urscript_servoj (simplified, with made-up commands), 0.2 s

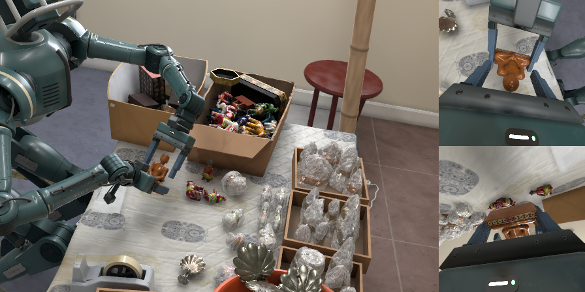R joints 38 57 -47 119 81 -49 -18, 453 -119 662, 35 71 -61, -89 45 0, 86. L joints 86 13 -88 74 118 -69 119, 465 -92 700, -26 -56 -79, -90 44 -2, 84. Torso joints 110. Camera 746 -1552 1717, -7 85 -53, 98 16 13
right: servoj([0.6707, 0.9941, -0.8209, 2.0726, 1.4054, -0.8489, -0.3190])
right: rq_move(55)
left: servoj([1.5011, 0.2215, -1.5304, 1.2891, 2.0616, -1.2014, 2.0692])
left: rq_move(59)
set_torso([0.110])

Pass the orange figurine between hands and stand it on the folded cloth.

right: servoj([0.6702, 0.9950, -0.8201, 2.0733, 1.4068, -0.8477, -0.3197])
right: rq_move(78)
left: servoj([1.4816, 0.2039, -1.5391, 1.2877, 2.0436, -1.1778, 2.0755])
